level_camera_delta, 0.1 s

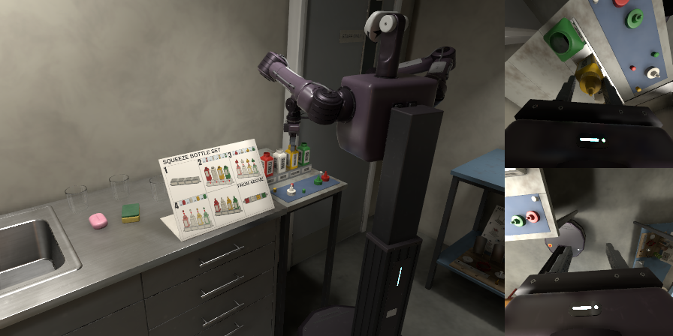R 551 544 1686, 0 100 0, 79 0 61, 64. L 201 600 1672, 0 100 0, -2 0 -100, 50. Base. Camera 751, 1 39 92, 100 -1 0

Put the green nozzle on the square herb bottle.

R500500500 L500495500500497500500 B500500500
